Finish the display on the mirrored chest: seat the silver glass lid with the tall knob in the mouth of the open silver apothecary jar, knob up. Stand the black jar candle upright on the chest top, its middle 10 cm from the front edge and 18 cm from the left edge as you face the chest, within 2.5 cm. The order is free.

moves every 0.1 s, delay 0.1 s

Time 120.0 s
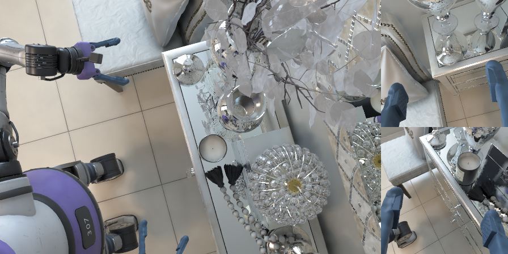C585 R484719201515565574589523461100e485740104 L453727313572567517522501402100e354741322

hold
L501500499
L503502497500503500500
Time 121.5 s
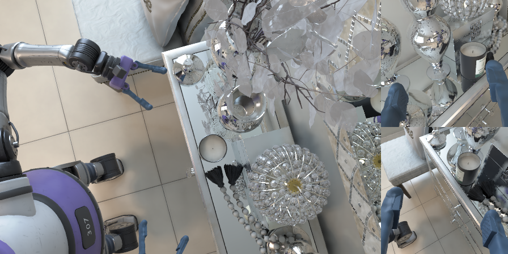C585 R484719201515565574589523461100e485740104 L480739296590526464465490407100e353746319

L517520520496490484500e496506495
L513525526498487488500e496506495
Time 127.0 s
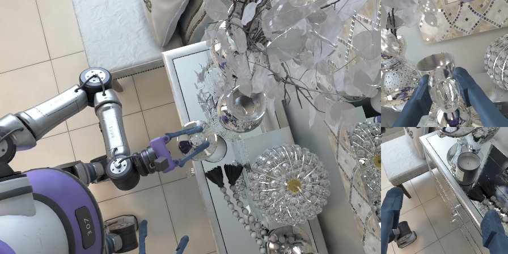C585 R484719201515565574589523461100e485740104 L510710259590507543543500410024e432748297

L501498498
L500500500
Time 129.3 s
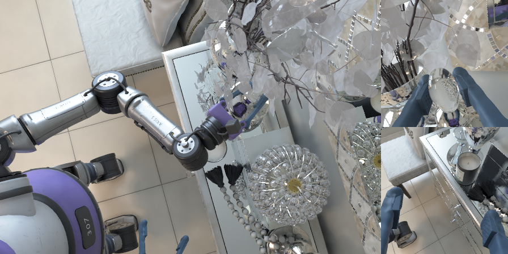C585 R484719201515565574589523461100e485740104 L541696287574507567567500426024e445731292

L500504499
L500505500
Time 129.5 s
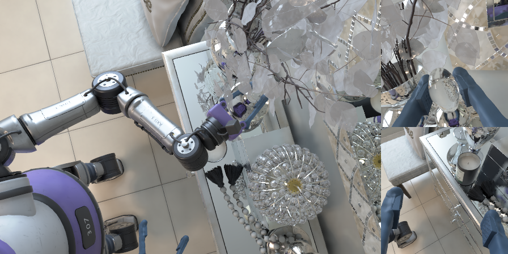C585 R484719201515565574589523461100e485740104 L541697286574507567567500426024e445732292

L500505500
L500505500
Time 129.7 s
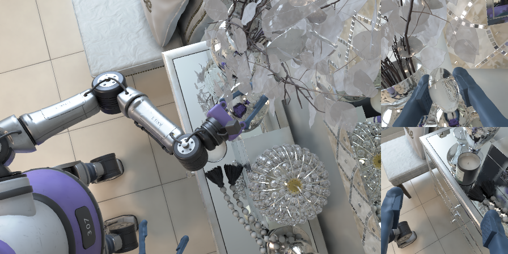C585 R484719201515565574589523461100e485740104 L541698287574507567567500426024e444733292

L500505500
L500505500
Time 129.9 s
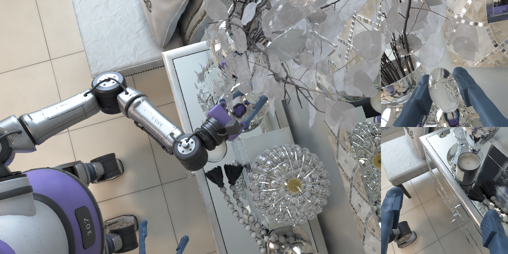C585 R484719201515565574589523461100e485740104 L541699287574507567567500426024e444733292

L500505500
L499505500
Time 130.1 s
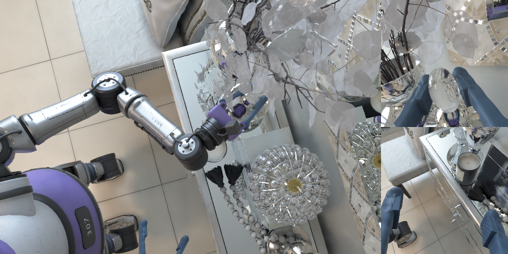C585 R484719201515565574589523461100e485740104 L541700287574507567567500426024e444734292

L500499500
hold
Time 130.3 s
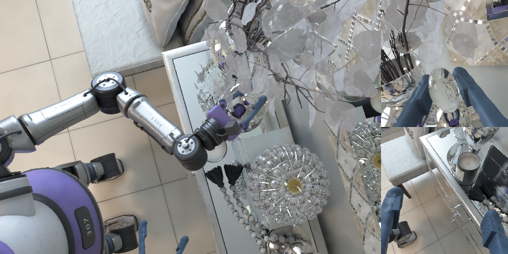C585 R483719201515565574589523461100e485740104 L541700286574507567567500426024e444734292

L500499500
hold
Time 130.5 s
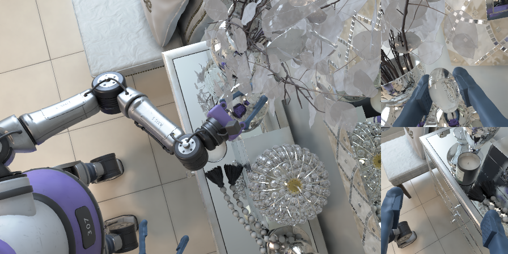C585 R484719201515565574589523461100e485740104 L541700287574507567567500426024e444734292

hold
hold
L500500500500500500531
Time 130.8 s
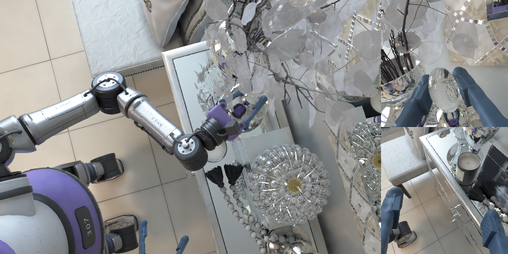C585 R484719201515565574589523461100e485740104 L541700287574507567567500426024e444734292

hold
hold
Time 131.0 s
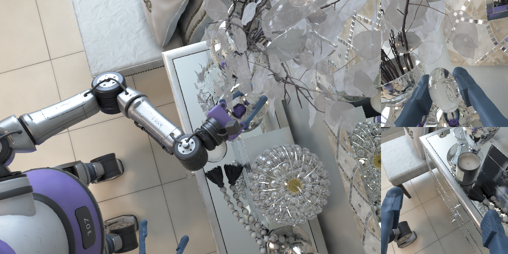C585 R484719201515565574589523461100e485740104 L541700286574507567567500426036e444734292

hold
hold
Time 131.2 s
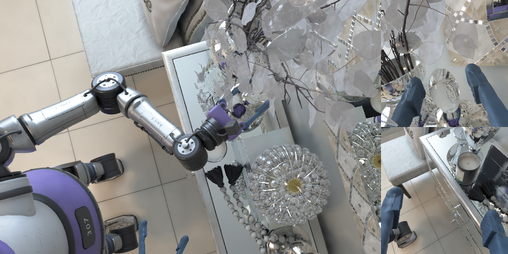C585 R484719201515565574589523461100e485740104 L541700287574507567567500426055e444734292

L499500499
L497500497500501500500
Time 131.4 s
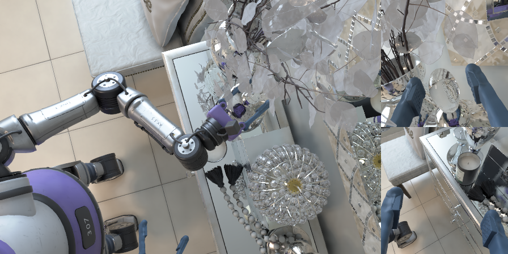C585 R484719201515565574589523461100e485740104 L541700286574507567567500426055e444734292

L492500492500503500500
L485500485500506500500
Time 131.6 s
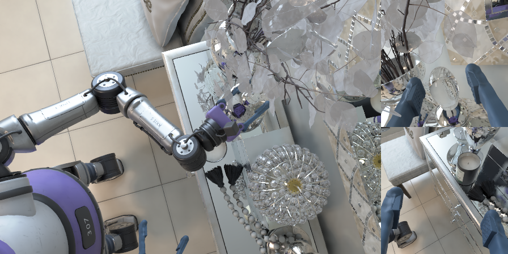C585 R484719201515565574589523461100e485740104 L539700285576507565565500424055e443734293

L475500476500510500500
L468502470500513500540
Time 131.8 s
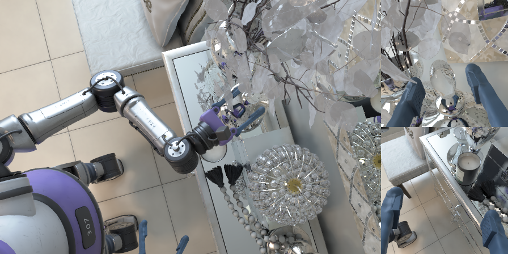C585 R484719201515565574589523461100e485740104 L534700280580507559559500420055e441737295

L466509468500514499540
L466518470501514499540
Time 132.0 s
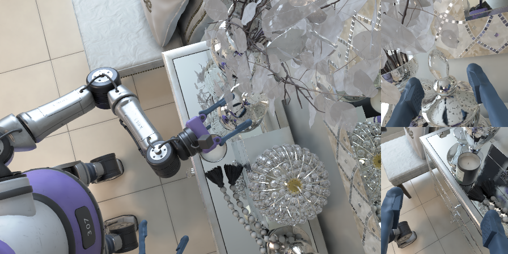C585 R484719201515565574589523462100e485740104 L526701272586507550550500414079e437740298

L470528475501513500521
L475537480500511500500
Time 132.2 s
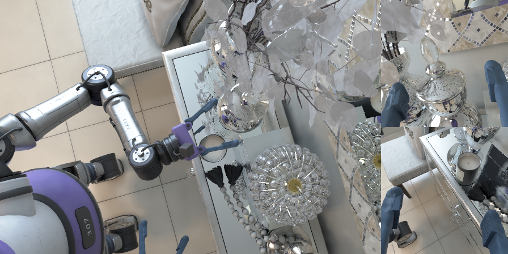C585 R484719201515565574589523462100e485740104 L519707267591506541541500409100e431745301

L479543485500509499500
L481546488500509499500
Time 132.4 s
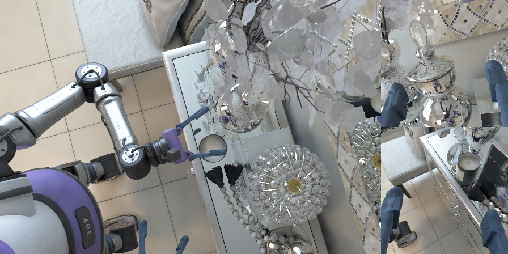C585 R484719201515565574589523462100e485740104 L514717263594505534534500406100e423750304

L482547489500508499500
L482547490500508499500
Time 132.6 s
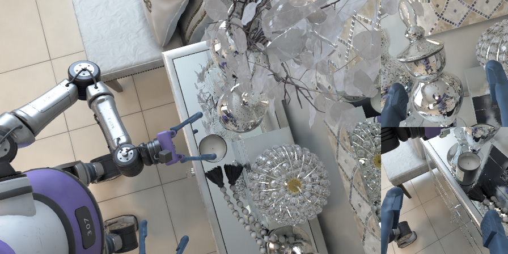C585 R484719201515565574589523462100e485740104 L510727261596505528528500404100e415754306

L484547490500508499500
L485547490501508499500
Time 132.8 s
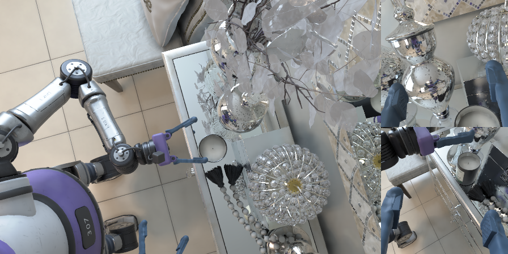C585 R484719201515565574589523461100e485740104 L506738259597504522522499403100e407757308

L486548490501508499500
L488548492500508499500
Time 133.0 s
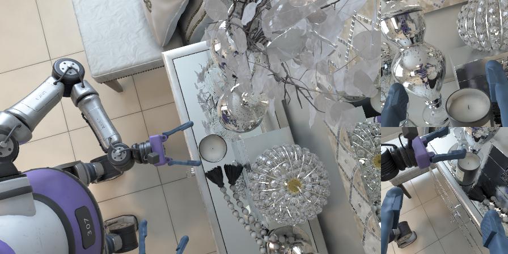C585 R484719201515565574589523461100e485740104 L503748256599503516516500401100e400760309

L490547492500508500500
L492542493500507500500
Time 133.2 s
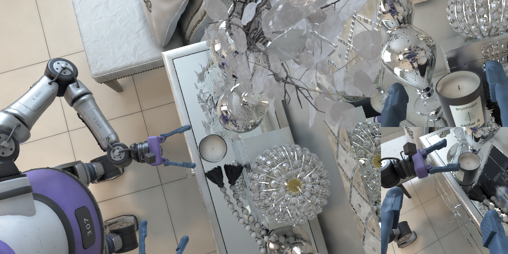C585 R484719201515565574589523461100e485740104 L501759254599502510510500400100e394761310

L494531495500505499500
L497520497500503500500
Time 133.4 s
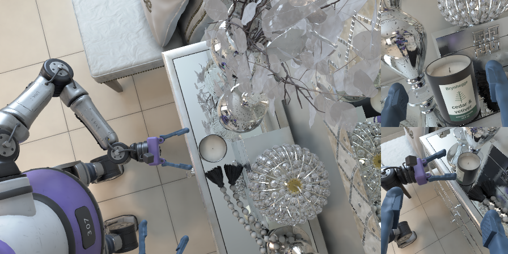C585 R484719201515565574589523461100e485740104 L499766253600501506506500400100e391762309

L499510499
hold
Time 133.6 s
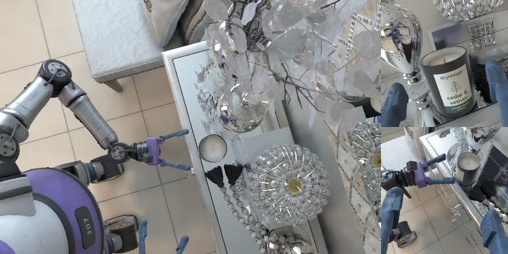C585 R484719201515565574589523461100e485740104 L499769253600502505505500400100e390763309

hold
hold
hold
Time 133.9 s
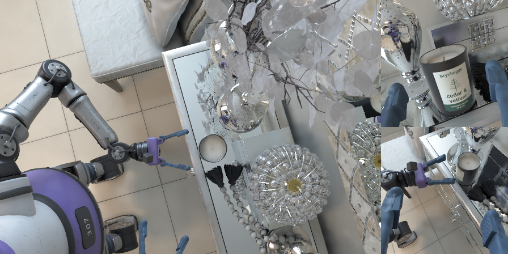C585 R484719201515565574589523461100e485740104 L499769253600502505505500400100e390763309

hold
L500499500
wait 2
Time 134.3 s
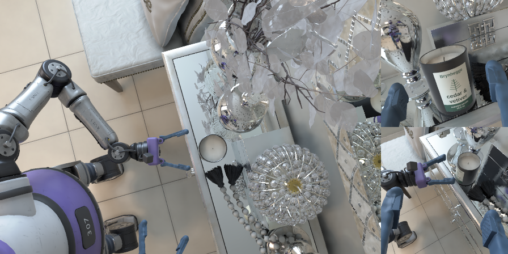C585 R484719201515565574589523461100e485740104 L499768253600502505505500400100e390763309

L502500500
L508502501
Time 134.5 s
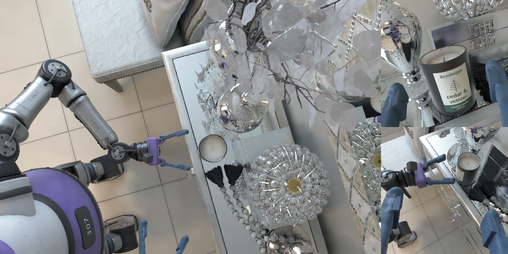C585 R484719201515565574589523461100e485740104 L499768253600502505505500400100e390763309

L515504501
L522506501
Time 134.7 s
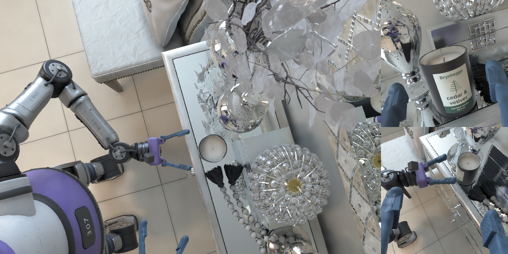C585 R484719201515565574589523461100e485740104 L502769253600502505505500400100e392763308

L526507501
L527507502
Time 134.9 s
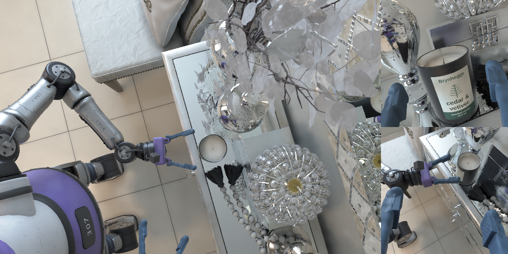C585 R484719201515565574589523461100e485740104 L507770253600502505505500400100e396764306

L526507502501501500500
L522505501
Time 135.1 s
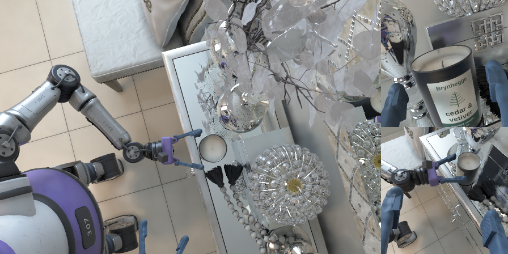C585 R484719201515565574589523461100e485740104 L513772254600502505505500400100e399765304

L517504501500500500500
L512502500
